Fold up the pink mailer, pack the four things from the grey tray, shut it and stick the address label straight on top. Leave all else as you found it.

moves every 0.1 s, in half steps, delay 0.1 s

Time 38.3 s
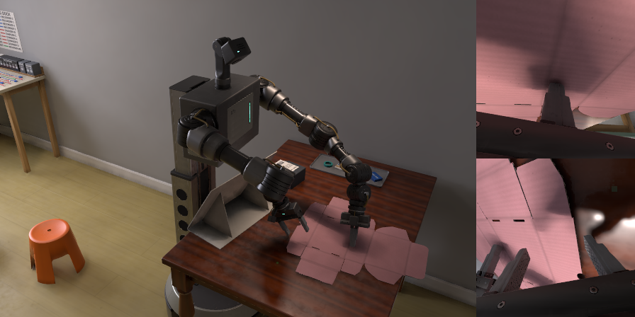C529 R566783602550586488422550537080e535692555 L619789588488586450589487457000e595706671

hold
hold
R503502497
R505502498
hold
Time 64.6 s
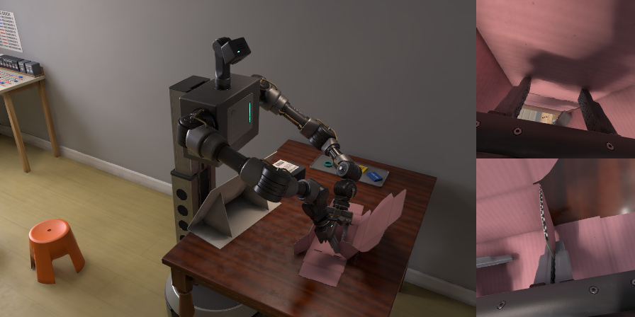C529 R603783574547586479460500409003e532690551 L600789597472573438591500459070e601721696

R516484492
hold
R505496498499502497514
R503498499499502497511
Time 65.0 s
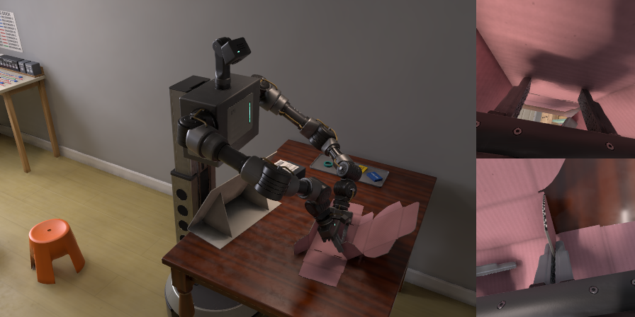C529 R605781573548585479460500409003e533689551 L600789597472573438591500459070e601721696

R501498498498500499500
R500500500
R503502499
R510496496
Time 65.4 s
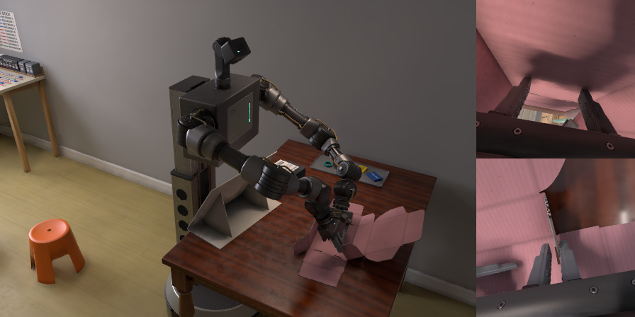C529 R605780573548585478459500409014e533688551 L600789597472573438591500459070e601721696

R516490492
R518488492
R516490494
hold
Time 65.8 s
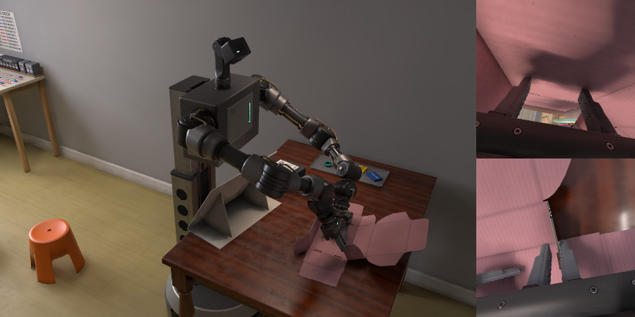C529 R607778572548585478459500409014e534687551 L600789597472573438591500459070e601721696

hold
R501502498500500500496
hold
R503504499500500500496
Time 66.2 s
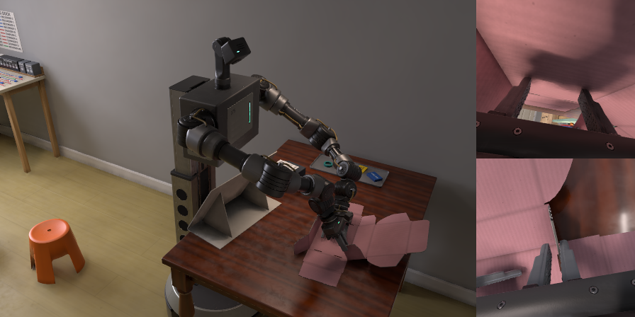C529 R608777572549585478459500409014e534686552 L600789597472573438591500459070e601721696

R503504499
R503504499500500500497
hold
R501502498500500500497
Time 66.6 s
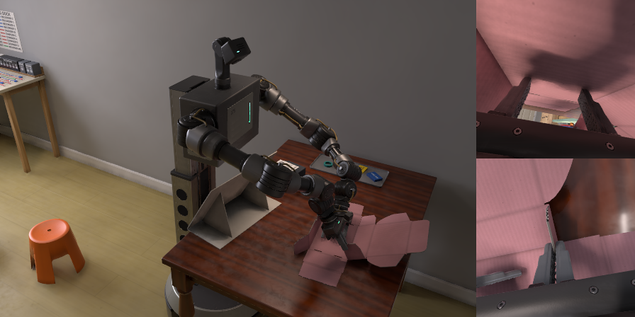C529 R608777572549584478459500409004e534686552 L600789597472573438591500459070e601721696

hold
hold
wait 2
R503502499501500503514
R503502499501500503512
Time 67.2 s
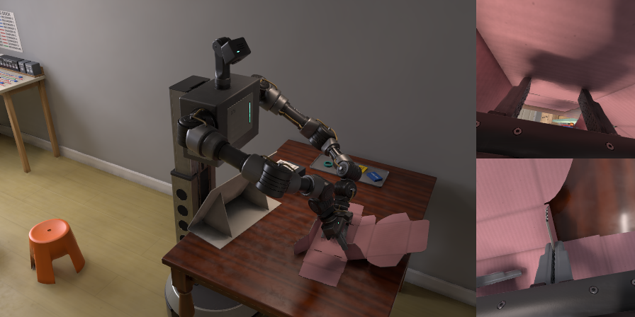C529 R608777572549584478459500409002e534687551 L600789597472573438591500459070e601721696

hold
hold
R506502496
R514502493501500503500
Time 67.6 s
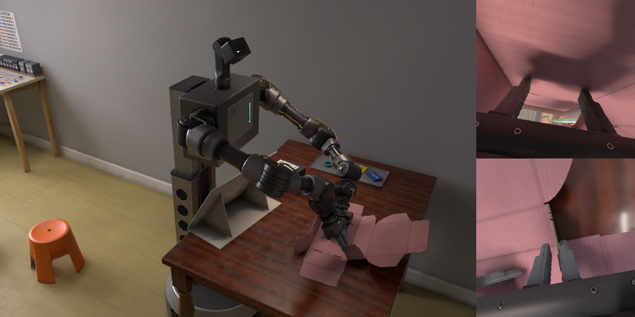C529 R608777572548585478459500409014e534686552 L600789597472573438591500459070e601721696

R520502489
R522500488503500503500
R519500491503500503500
R510502496501500503500
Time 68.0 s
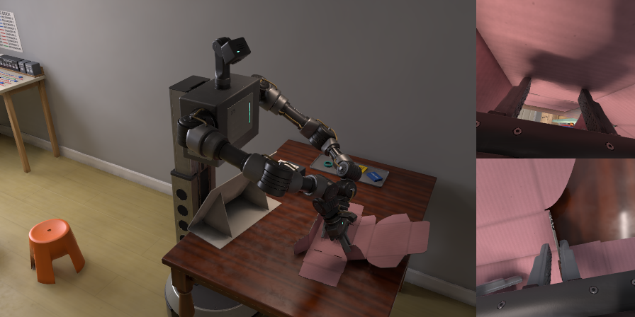C529 R611777570547586479459500409014e535686553 L600789597472573438591500459070e601721696

hold
hold
R501502498500500500496
hold
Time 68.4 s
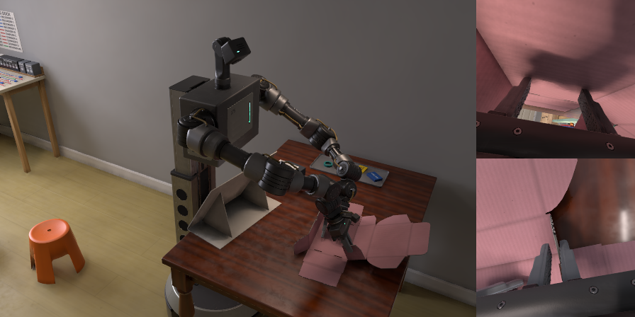C529 R613777569546586479459500409014e536686554 L600789597472573438591500459070e601721696

R503502499500500500496
R503502499500500500497
R503502499500500500497
hold
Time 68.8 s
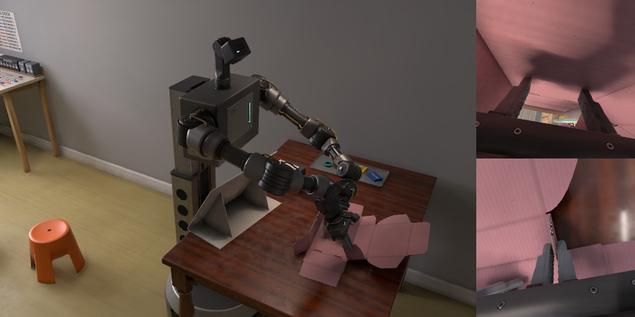C529 R612777570546586479459500409004e536686554 L600789597472573438591500459070e601721696

R503504499500500500497
R495504502499500497500
R485506505498500495500
R474508511496500494500
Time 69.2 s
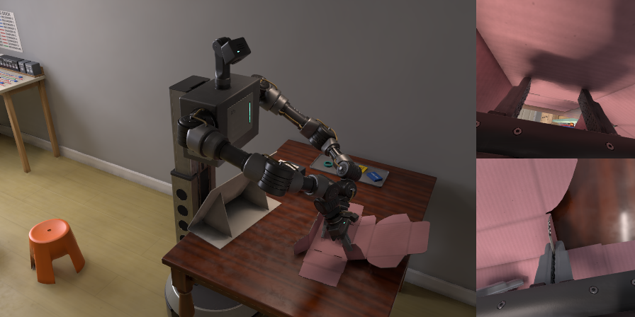C529 R612777570548585478459500409002e535686553 L600789597472573438591500459070e601721696

R464514513498500495500
R461520516499498497505
R461526516499498502500
R466532514501500507500
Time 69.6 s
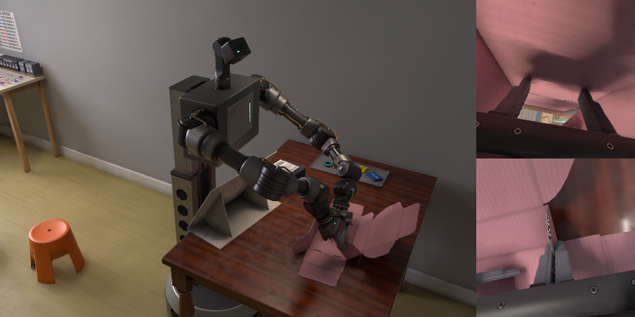C529 R606778573554581476459500409003e532688550 L600789597472573438591500458070e601721696

R472536510504500512500 L502520501
R477536508505498515500e504506506
R482536506506500516500
R490530504505500515500
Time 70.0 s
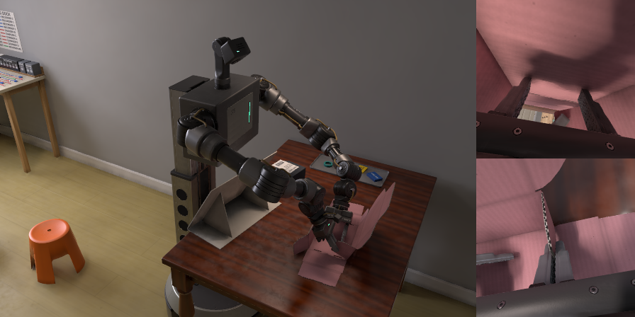C529 R601783575550584478459500409002e531690549 L600789597472573438591500458070e601721696

R493528501504500512500
R496524498502498510500
R498524499502498510500
R498524499502500510500
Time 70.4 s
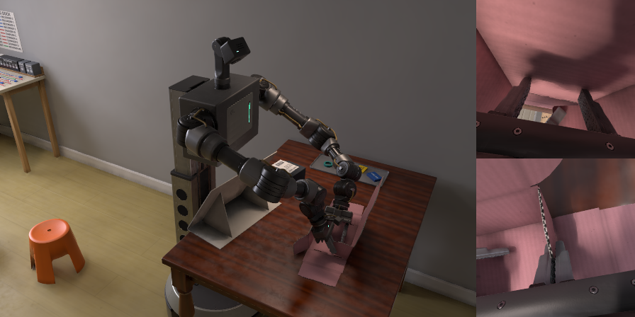C529 R599785576545587480459500409003e532691551 L600789597472573438591500458070e601721696

R501526498503500508500
R502526496 L503514499
R503526497 L503506499
R504526495 L503494499
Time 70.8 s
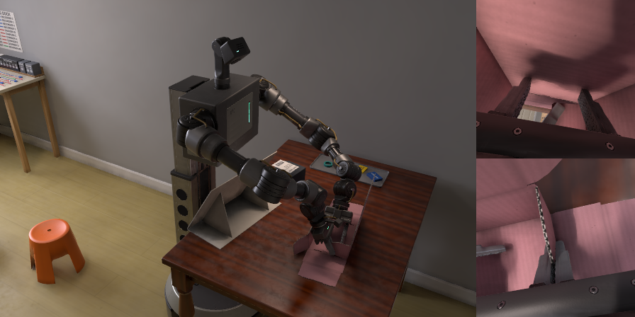C529 R598788576543588481459500409003e532692551 L600789597472574438591500459069e601721695

R504524495 L503482499
R501522498 L503472497
L501470498e513480505
L501480498
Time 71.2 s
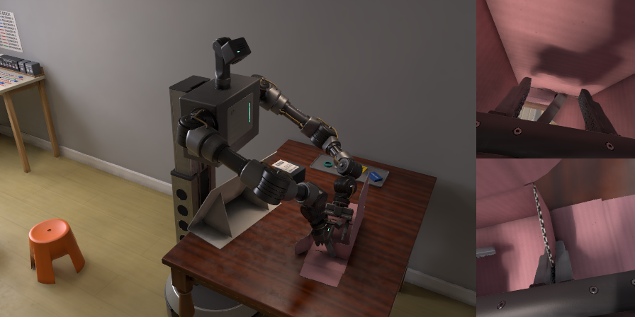C529 R599789576543588481459500409003e532693552 L600784597473574439591500459069e602720697

hold
hold
hold
hold
L519490538500502500510
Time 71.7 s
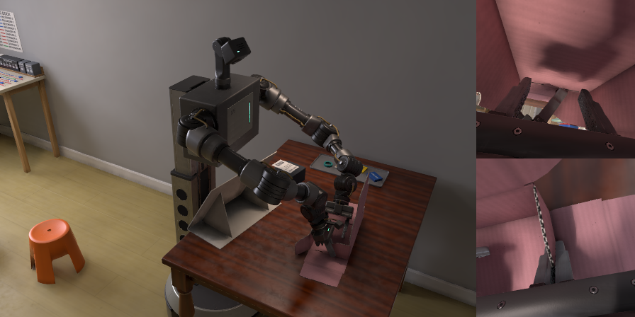C529 R599789576543588481459500409003e532693552 L600782597473574439591500459069e603718697

L537478578
L547472595
L543476594
L542476591
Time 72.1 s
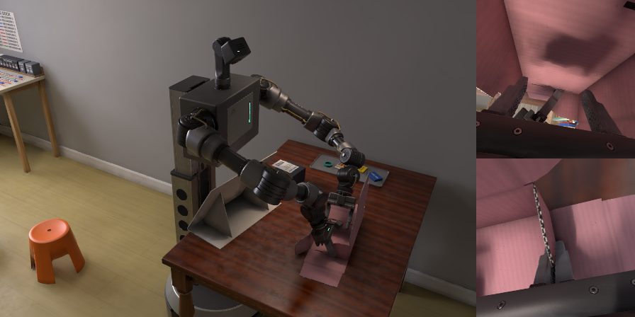C529 R599789576543588481459500409003e532693552 L606778610473574439591499459079e608716710

L545478590
L552486589502500501500
L559496587504500500500
L562506584507500499500
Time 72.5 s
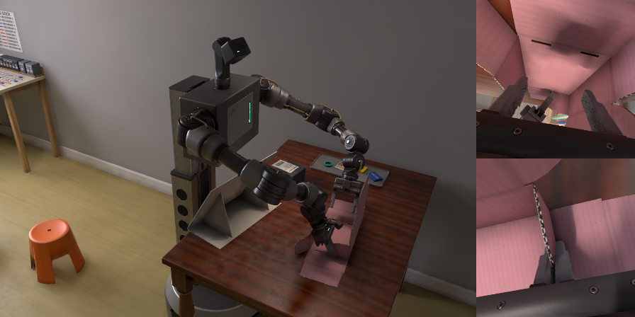C529 R599789576543588481459500409003e532693552 L616773630473575439591499459079e611712728

L567512578507500499500
L574518563507502499500
L574522541505500498500
L548522489
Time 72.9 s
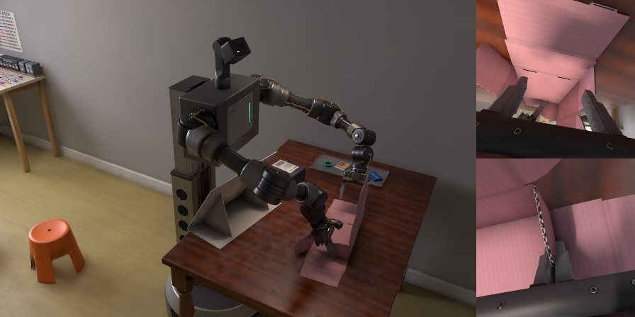C529 R599789576543588481459500409003e532693552 L631775647474578443591500458079e612706734

L512518444503500499500
L471510438508500497500
L442508457513500495500
L426506476518500492500e498506506
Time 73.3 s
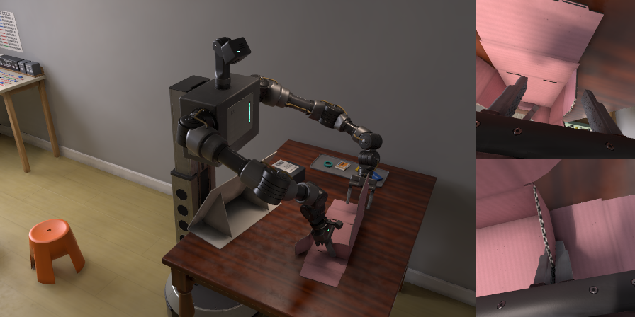C529 R599789576543588481459500409003e532693552 L634778640475580445591500458079e613706724

L422506479522500489500
L427508461527500487500
L441508454528502490500
L477504497518502494500
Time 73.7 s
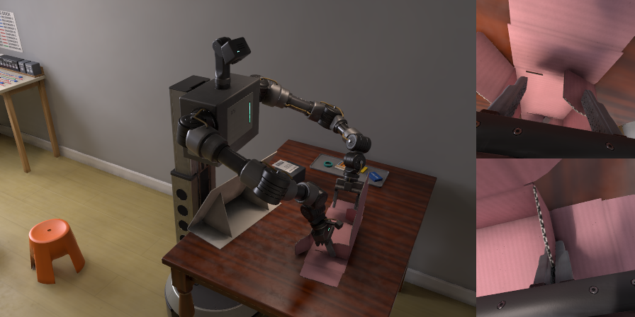C529 R599789576543588481459500409003e532693552 L618779635482589459591499459080e613707720

L512504559507500499500
L530504595504494502500
R501514498500500504500 L526502595506492502500
L502502585506490502500
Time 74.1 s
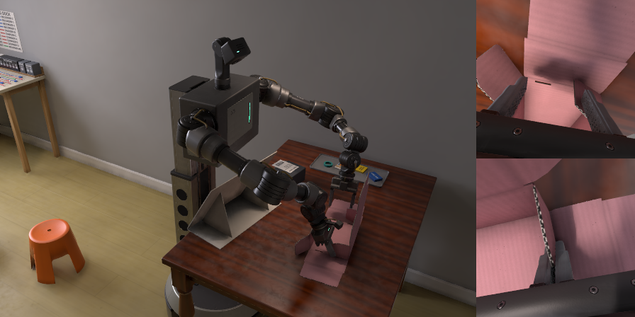C529 R599789576543588481459500409003e532693552 L617780643485593466592500460079e613706724

L476502573506490502500
L446504558
L426506537501498503500
L431506489502492505500e496510498
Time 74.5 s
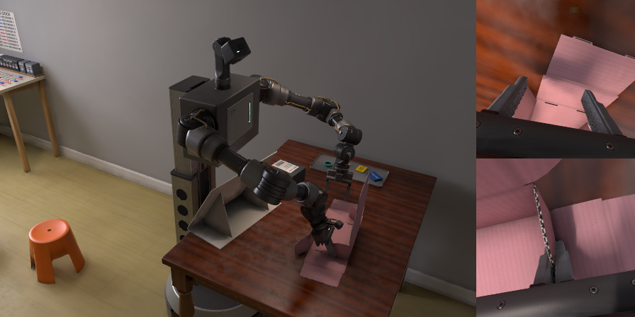C529 R599789576543588481459500409003e532693552 L612780660487594469594502466079e612706740

L448502448503484508500
L472500454502488505500
R499514497 L491502481
hold
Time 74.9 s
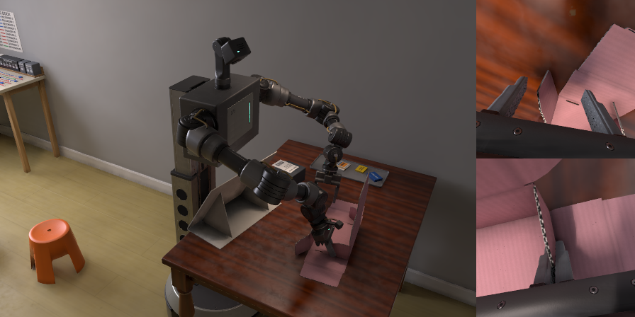C529 R599789576543588481459500409003e532693552 L601780655486594469596505474079e611709736

hold
hold
L535502484
L566504471
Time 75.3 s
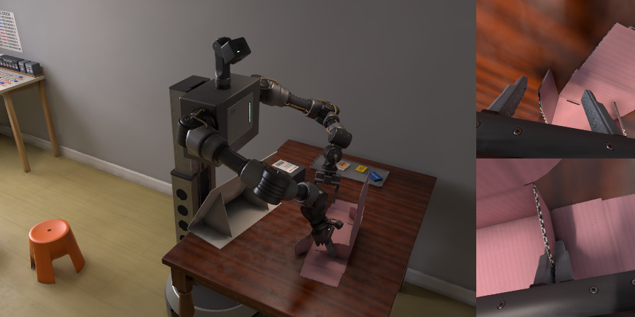C529 R599789576543588481459500409003e532693552 L600780655486594469596506474079e611709736

L579504466
L579502466
L568502461503502497500
L553500457506506492500
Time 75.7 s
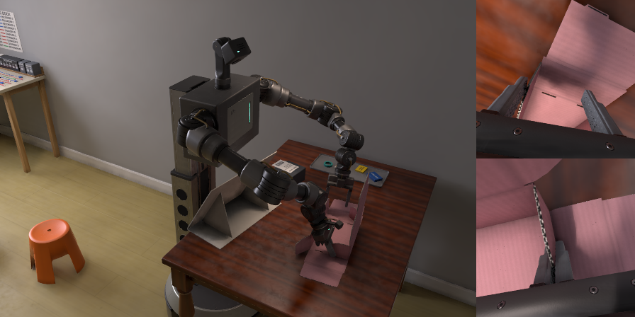C529 R599789576543588481459500409003e532693552 L615781648485594469596506474080e613707728

L523500451508510482500
L496500446511514474500
L480502444512516470500
L475502440514514471500e492478419
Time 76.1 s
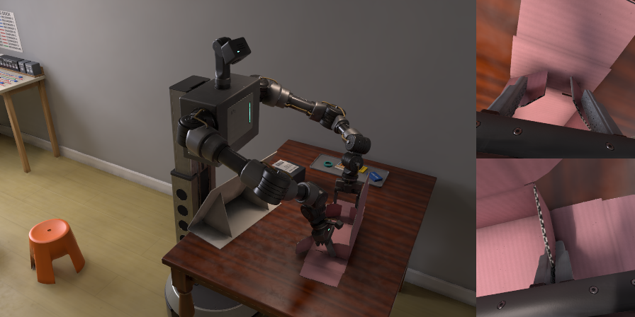C529 R599789576543588481459500409003e532693552 L621781638494597475594497467079e613703713

L473502439515508478500e490462403
L474500437517502485500e483456395
L470502436517498490500e471458386
L472500441515498489529e464466394
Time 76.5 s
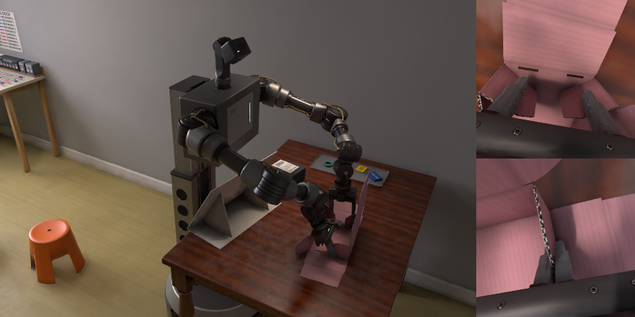C529 R599789576543588481459500409003e532693552 L616781626509599486590486459079e611697694

L483500463509500493500
hold
hold
hold
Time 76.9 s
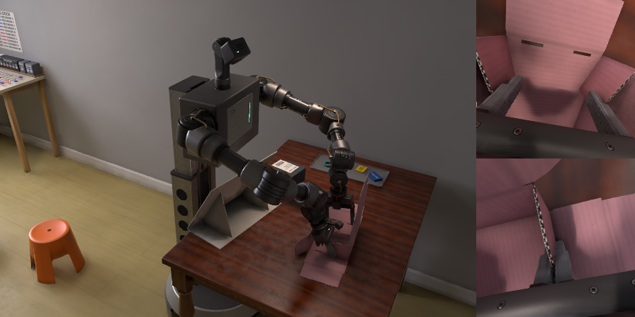C529 R599789576543588481459500409003e532693552 L612781618514599494590484458100e605692679

hold
hold
hold
hold
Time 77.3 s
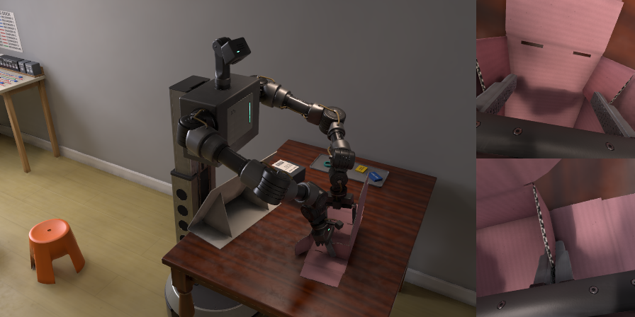C529 R599789576543588481459500409003e532693552 L612781618514599493590484459108e605692679

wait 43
L504498502500500500490
L515484526500500500490e518476525
L525470549499502502490e532462548
L525468549497514507460e534464559
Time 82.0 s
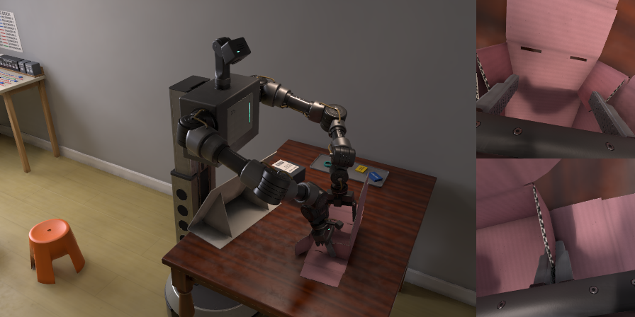C529 R599789576543588481459500409003e532693552 L614778622514599493590484458098e607690681

L519472538495526513460
L517472531493532517460
L517474533493532517460
L518478536493532517500
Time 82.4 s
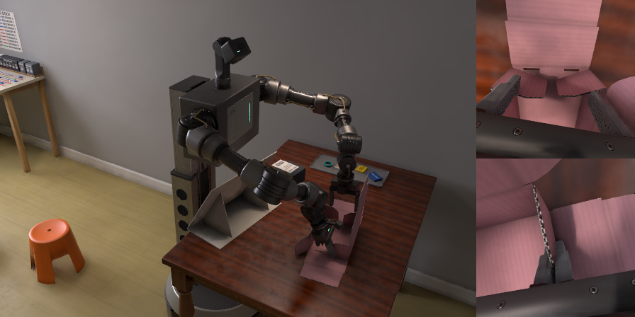C529 R599789576543588481459500409003e532693552 L618771631503599487581490443098e614684695

L519486538494532515460
L519494538499534508466
L518502536503534499500
L516508535504534495500
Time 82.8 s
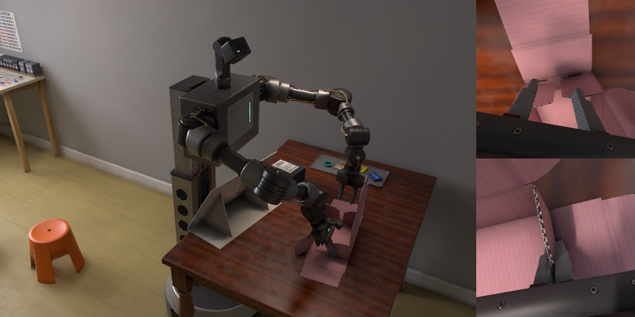C529 R599789576543588481459500409003e532693552 L621768639492599486565494424044e617681705

L517512537504536495500
L518516540503536497500
L518518540503534497500
L517520537504534495500
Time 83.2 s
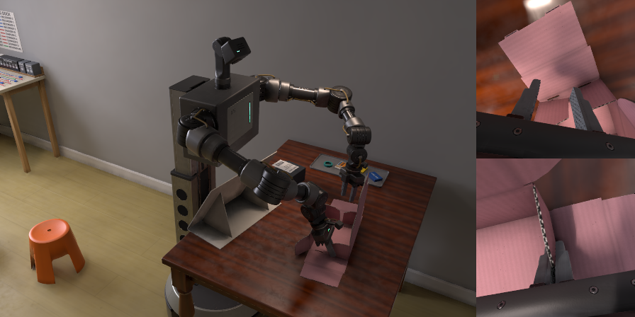C529 R599789576543588481459500409003e532693552 L625771648492599490542494410045e618680709

L518520540506536496500
L516518539504536495500
L516518539504536495500
L518518540504536495500
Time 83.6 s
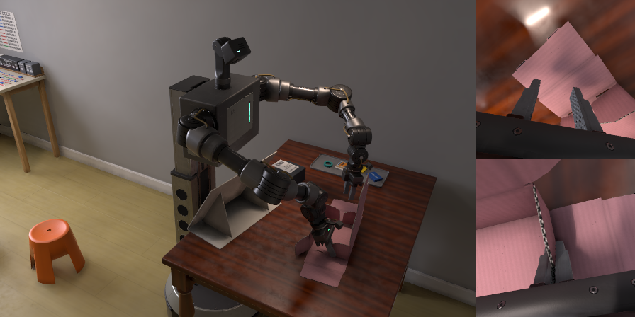C529 R599789576543588481459500409003e532693552 L628775656494600495516496401045e618679712

L519518538504534495500
L519518538504534495500
L518518540504536495500
L518518540504534495500
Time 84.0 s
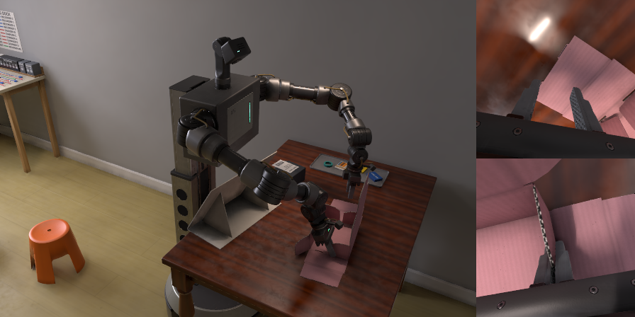C529 R599789576543588481459500409003e532693552 L632779665497600499489499401045e619679715

L516520539504534495500
L517518537504536495500
L517516537503534497500
L511510522503520499500
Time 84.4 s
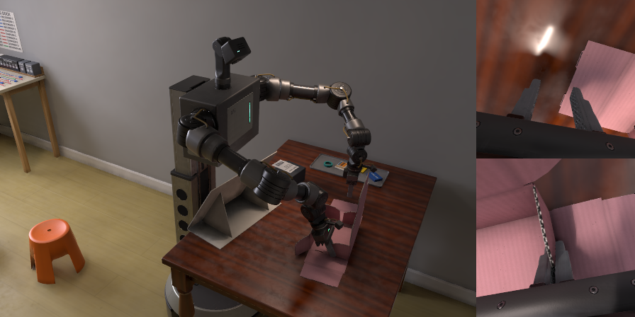C529 R599789576543588481459500409003e532693552 L635782674501600503463503407045e619679719

L504506506
hold
hold
hold
hold
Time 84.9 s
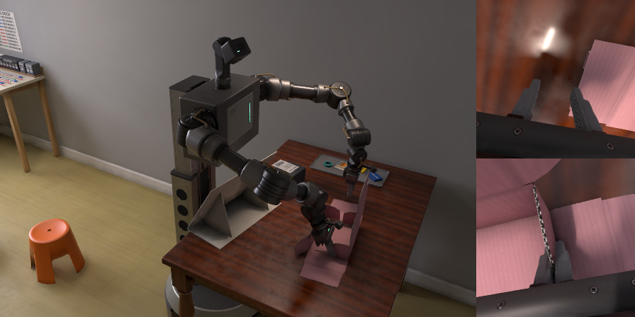C529 R599789576543588481459500409003e532693552 L636783676501600503458503409045e619679721

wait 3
L495518502
L490532502
L495534502
L498528499
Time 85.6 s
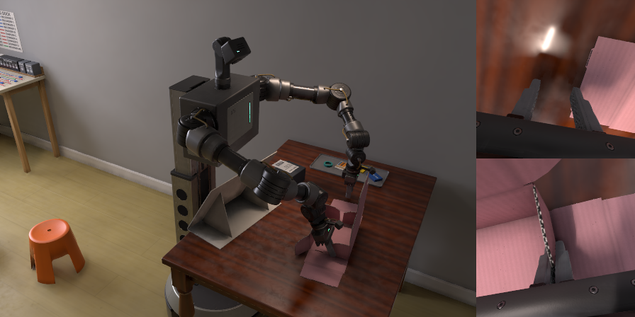C529 R599789576543588481459500409003e532693552 L635787676501600503458503409045e619681721

L501520498
L501514498
L499508493
L496506490
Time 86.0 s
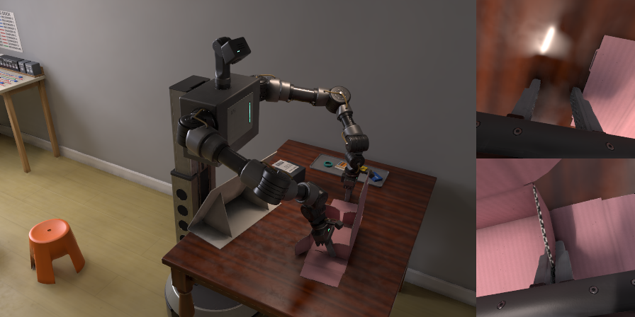C529 R599789576543588481459500409003e532693552 L635791676501600503458503409044e618684720

L495506485
L494506482
hold
L498504490
